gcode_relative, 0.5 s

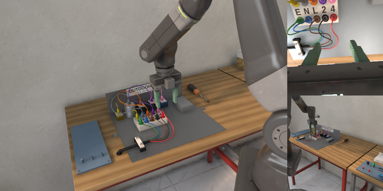R 455 -199 909, 1 -1 -100, -67 -74 1, 64. Base. Camera 168 496 1333, 43 -78 -46, -89 -44 -10

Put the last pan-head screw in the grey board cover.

G91 G1 X63.5 Y129.4 Z-11.7
